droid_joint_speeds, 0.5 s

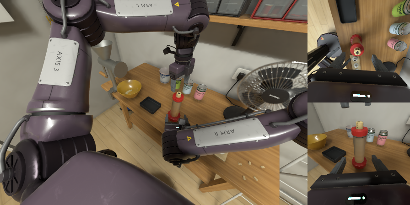R joints 105 -10 -119 116 -78 -70 19, 449 114 128, 87 39 -31, 43 -90 8, 80. L joints 131 28 -118 86 -80 36 -145, 539 157 261, 5 -7 -100, 94 -32 7, 82. Torso joints 714. Base. Camera 123 46 570, 58 37 -73, 54 -84 0

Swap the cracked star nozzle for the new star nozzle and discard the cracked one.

[-0.21, 0.12, 0.07, -0.06, 0.03, -0.24, -0.09, 0.27, 0.12, -0.24, -0.31, -0.05, 0.16, 0.23, -0.23, 0.25, 0.000, 0.000, 0.000, 0.000]
